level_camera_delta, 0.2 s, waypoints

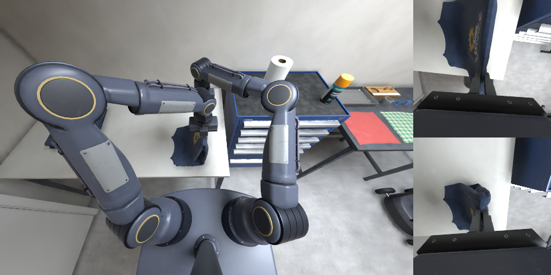R -19 535 516, 0 100 -2, 100 0 4, 5. L -13 535 350, 0 100 5, 100 0 4, 9. Base. Head 0 57. Camera 1587, 0 84 54, 100 0 0

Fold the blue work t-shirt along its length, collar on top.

R500502500500500500499 L501502500500500500499 B500500500
